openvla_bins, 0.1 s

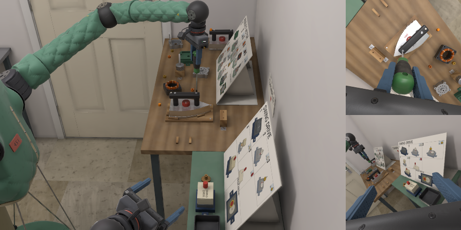R -26 217 1108, 59 -31 74, 74 56 -36, 110. L 96 -233 1754, 0 82 58, -47 -51 72, 31. Base. Camera 1151, -5 -80 -60

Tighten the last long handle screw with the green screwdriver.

128 128 128 128 128 128 255 128 129 127 125 94 103 51 128 128 128
